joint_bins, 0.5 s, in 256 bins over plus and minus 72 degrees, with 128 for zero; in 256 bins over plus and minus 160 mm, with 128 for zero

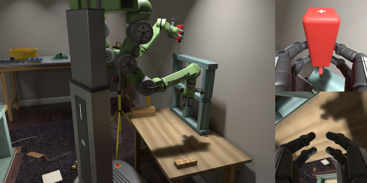R joints 20 -27 55 80 141 136 -109, 416 -267 227, 8 19 -98, -75 -64 -19, 20, tips 19 -19 147, 18 18 147, -18 18 146, -18 -18 146. L joints -21 11 62 66 127 87 -97, 717 75 643, 94 12 -33, 12 -99 0, 35, tips 19 25 146, 18 -26 146, -18 -26 146, -18 25 146. Torso joints 688. Base. Camera -623 -1039 743, 60 73 -31, 77 -64 1

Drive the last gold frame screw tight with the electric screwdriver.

128 128 128 128 128 128 128 41 128 128 128 128 128 128 128 128 128 128 128 128 128 128 128 128 128 128 128 41 128 128 128 128 128 128 128 128 128 128 128 128 128 128 128 128
